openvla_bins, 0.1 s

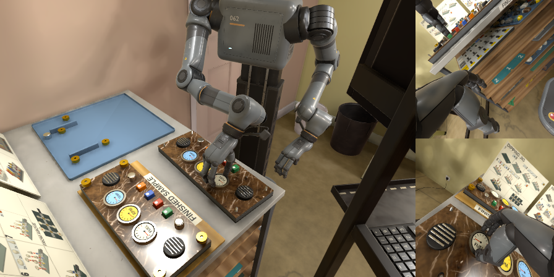R 35 117 840, -1 81 59, -77 37 -52, 42, tips 17 20 123, 26 79 125, 6 77 124, -13 40 66. L 323 113 1108, -2 80 60, 83 -32 45, 80, tips 17 2 123, 28 -94 124, 6 -95 125, -17 -96 121. Base. Camera 1533, 1 -80 -60

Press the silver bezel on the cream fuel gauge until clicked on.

129 121 120 125 128 127 139 128 128 128 128 127 128 128 128 128 128 128 128 128 128 128 128 128 128 213 128 128 128 128 128 128 128 128 128 128 128 128 128 128 128
